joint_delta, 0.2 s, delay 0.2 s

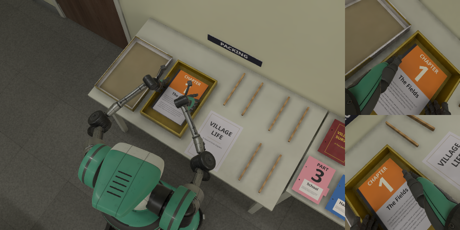R joints 66 -1 -60 59 33 -76 137, 632 106 834, 27 68 -68, 30 -73 -61, 28, tips 56 104 74, 27 145 95, 6 148 108, -17 140 103, -40 124 85. L joints 57 35 -46 77 56 -73 103, 641 169 836, 14 -74 -66, -42 -64 64, 28, tips 56 -104 75, 27 -145 95, 5 -148 107, -17 -140 102, -40 -122 85. Torso joints 232. Base. Camera -48 -356 2639, 29 24 -93, 48 -87 -7

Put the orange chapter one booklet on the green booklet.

R504496498493499499503499t500500500i500500500m500499501r500505495l500501500 L499499498503494502507499t500500500i500500500m500501501r499496496l500500500 B500500500
